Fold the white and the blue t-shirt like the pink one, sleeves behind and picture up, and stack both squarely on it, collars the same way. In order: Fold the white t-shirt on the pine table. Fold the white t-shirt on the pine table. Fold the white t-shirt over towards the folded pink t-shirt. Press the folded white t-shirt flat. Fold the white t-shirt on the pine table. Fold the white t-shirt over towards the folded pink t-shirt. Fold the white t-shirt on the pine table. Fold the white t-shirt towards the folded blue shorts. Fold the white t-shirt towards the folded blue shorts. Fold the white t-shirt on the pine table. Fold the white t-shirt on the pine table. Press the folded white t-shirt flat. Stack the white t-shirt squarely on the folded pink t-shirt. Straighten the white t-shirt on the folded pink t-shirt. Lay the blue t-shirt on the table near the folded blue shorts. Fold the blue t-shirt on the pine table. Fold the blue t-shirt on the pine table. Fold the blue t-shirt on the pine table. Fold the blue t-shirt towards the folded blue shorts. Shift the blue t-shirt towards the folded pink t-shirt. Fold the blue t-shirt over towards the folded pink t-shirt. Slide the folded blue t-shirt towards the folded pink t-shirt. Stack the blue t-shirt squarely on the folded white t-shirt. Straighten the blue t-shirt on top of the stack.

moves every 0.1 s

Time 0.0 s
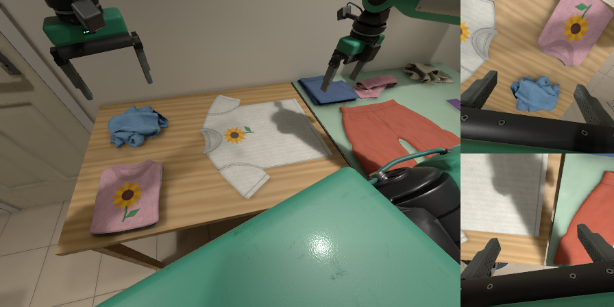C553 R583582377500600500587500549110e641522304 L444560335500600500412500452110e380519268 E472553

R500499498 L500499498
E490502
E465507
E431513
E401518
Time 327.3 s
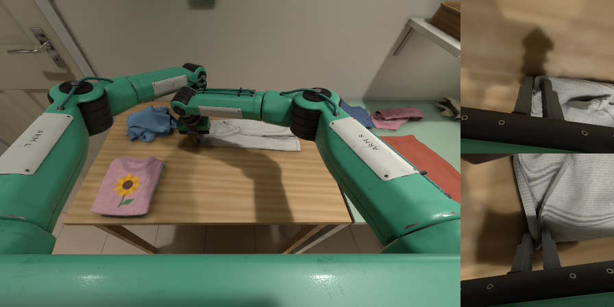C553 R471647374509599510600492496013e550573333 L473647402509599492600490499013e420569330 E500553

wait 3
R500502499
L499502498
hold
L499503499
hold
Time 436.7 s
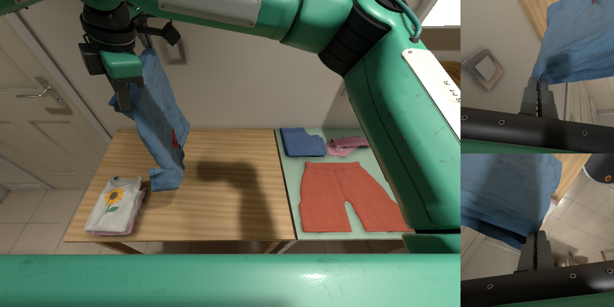C553 R445565327471596500557517420002e553531331 L440564398493595530437519424003e386524309 E500553

R492499497498504502500
hold
hold
hold
hold
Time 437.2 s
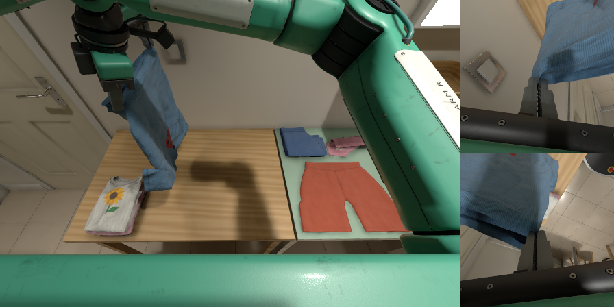C553 R442565327469595499554517418002e551531331 L440564398492595530434518427003e386524309 E500553

hold
hold
hold
hold
hold
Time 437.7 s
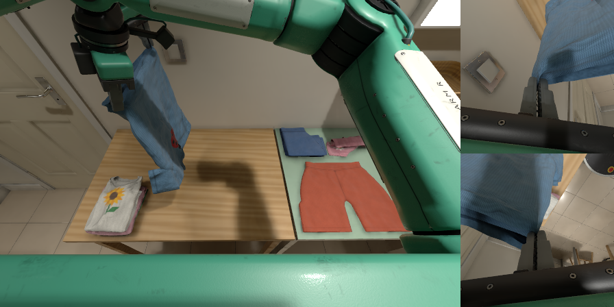C553 R442565327469595499554517418002e551531331 L440564398492595530434518427003e386524309 E500553

hold
hold
hold
hold
hold
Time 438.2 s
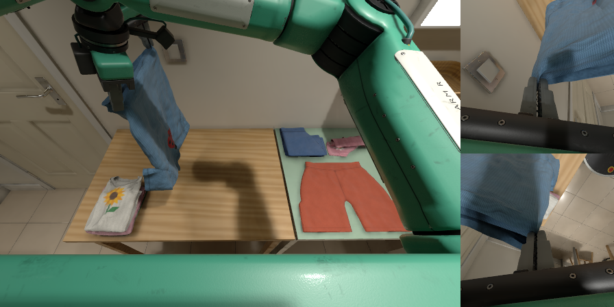C553 R442565327469595499554517418002e551531331 L440564398492595530434518427003e386524309 E500553

hold
hold
hold
hold
hold
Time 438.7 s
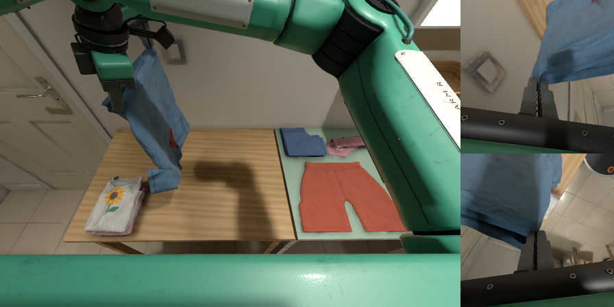C553 R442565327469595499554517418002e551531331 L440564398492595530434518427003e386524309 E500553

hold
hold
hold
hold
hold
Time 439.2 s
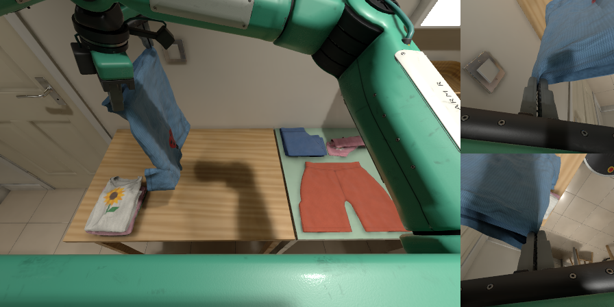C553 R442565327469595499554517418002e551531331 L440564398492595530434518427003e386524309 E500553

hold
hold
hold
hold
hold
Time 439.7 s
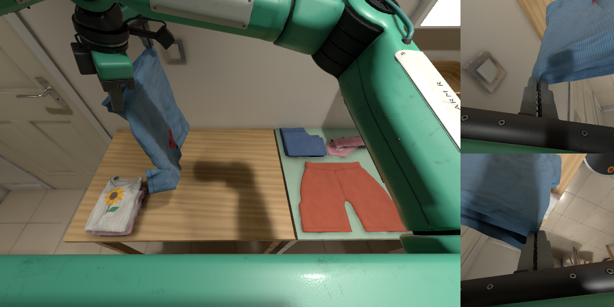C553 R442565327469595499554517418002e551531331 L440564398492595530434518427003e386524309 E500553

hold
hold
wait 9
R501500498 L501500499
R501504498e499507500 L501504499e502505502
R501512499e499515500 L501512499e503513502
